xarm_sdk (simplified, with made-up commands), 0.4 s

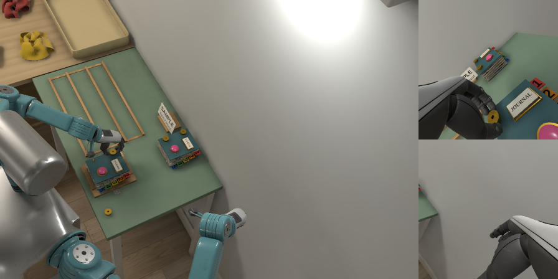R 467 -413 335, 0 0 -100, 100 -9 0, 72, tips 15 -12 123, 16 106 124, 6 44 74. L 465 166 91, -1 0 -100, -97 25 1, 25, tips 15 -27 124, 24 -66 125, 6 -67 125. Base. Camera -103 -664 1665, 47 33 -82, 70 -70 12
right.set_servo_cartesian([467.3, -412.8, 334.7, 179.8, -0.2, 85.1])
right.set_gripper_position(636)
right.move_thumb(15.1, -12.3, 123.0)
right.move_index(15.5, 105.5, 123.8)
right.move_middle(6.1, 43.6, 74.3)
left.set_servo_cartesian([465.3, 165.6, 91.1, 179.7, 0.0, -104.4])
left.set_gripper_position(217)
left.move_thumb(15.3, -27.2, 124.2)
left.move_index(23.6, -66.3, 125.4)
left.move_middle(6.4, -67.1, 125.1)
base.move(0.0, 0.0, 0.0)

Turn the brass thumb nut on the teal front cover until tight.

right.set_servo_cartesian([467.3, -413.0, 334.2, 179.8, -0.2, 85.1])
right.set_gripper_position(633)
right.move_thumb(15.0, -12.0, 123.1)
right.move_index(15.7, 105.6, 124.2)
right.move_middle(6.2, 43.6, 74.1)
left.set_servo_cartesian([467.5, 165.3, 88.6, 180.1, -0.2, -66.0])
left.set_gripper_position(159)
left.move_thumb(15.3, -31.2, 124.2)
left.move_index(23.6, -62.3, 125.4)
left.move_middle(6.4, -63.1, 125.1)
base.move(0.0, 0.1, 0.0)
